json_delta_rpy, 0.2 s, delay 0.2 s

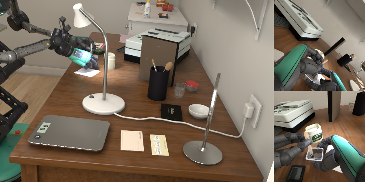R 509 47 19, 21 68 -70, 96 -28 2, 32, tips 15 21 124, 24 67 125, 7 68 125, -10 43 56, -22 42 51. L 507 68 92, 54 -82 -19, -83 -55 -2, 0, tips 15 -41 124, 24 -53 125, 6 -53 125, -11 -43 56, -22 -42 51. Base. Camera 737 -1382 529, 1 91 -41, 100 3 9

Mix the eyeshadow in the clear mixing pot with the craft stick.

{"right": {"grip": 0.18}, "left": {"position": {"x": 0.3, "y": -2.4, "z": 0.0}, "rotation": {"roll": -3.3, "pitch": -0.6, "yaw": -0.2}}}
